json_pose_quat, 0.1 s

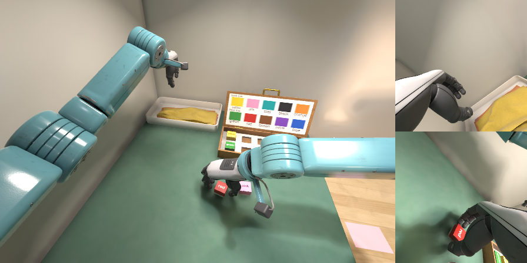R 451 -64 22, 13 -7 -99, 47 88 0, 47, tips 15 16 125, 21 77 125, 4 78 125. L 781 87 193, 33 -4 -94, -94 10 -33, 33, tips 15 -23 124, 21 -71 125, 4 -71 125. Base. Head 0 40. Camera 173 0 461, 76 0 -64, 0 -100 0
{"right": {"position": [0.451, -0.064, 0.022], "rotation": [0.069, 0.242, 0.968, -0.018], "gripper": 0.047, "thumb": [0.015, 0.016, 0.125], "index": [0.021, 0.077, 0.125], "middle": [0.004, 0.078, 0.125]}, "left": {"position": [0.781, 0.087, 0.193], "rotation": [0.111, -0.660, 0.732, -0.125], "gripper": 0.033, "thumb": [0.015, -0.023, 0.124], "index": [0.021, -0.071, 0.125], "middle": [0.004, -0.071, 0.125]}, "base": [0.000, 0.000, 0.000], "head": [0.001, 0.701]}

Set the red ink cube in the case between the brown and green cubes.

{"right": {"position": [0.452, -0.064, 0.022], "gripper": 0.044, "thumb": [0.015, 0.019, 0.125], "index": [0.021, 0.075, 0.125], "middle": [0.004, 0.076, 0.125]}, "head": [0.003, 0.701]}
